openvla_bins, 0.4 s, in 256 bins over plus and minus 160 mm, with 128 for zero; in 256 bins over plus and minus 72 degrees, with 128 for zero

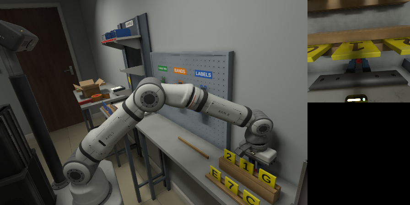R 398 266 653, 22 89 40, -50 -25 83, 17. Base. Camera 543, -13 -93 -35

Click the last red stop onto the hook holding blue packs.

127 123 126 128 128 128 0 128 128 128
